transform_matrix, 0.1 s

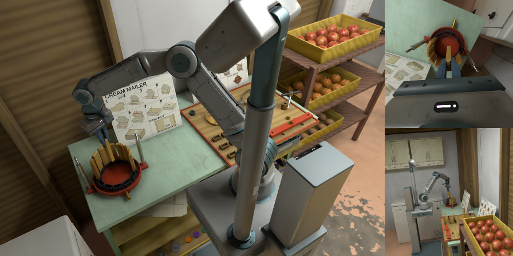R 459 409 280, 0 -1 -100, -41 91 -1, 11. Base. Camera -379 450 1005, 66 -33 -67, -49 -87 -5
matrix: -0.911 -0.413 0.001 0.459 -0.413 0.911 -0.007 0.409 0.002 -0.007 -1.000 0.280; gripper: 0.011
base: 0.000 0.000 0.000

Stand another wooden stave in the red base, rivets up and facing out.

matrix: -0.949 -0.317 0.000 0.464 -0.317 0.949 0.001 0.462 -0.001 0.000 -1.000 0.265; gripper: 0.000
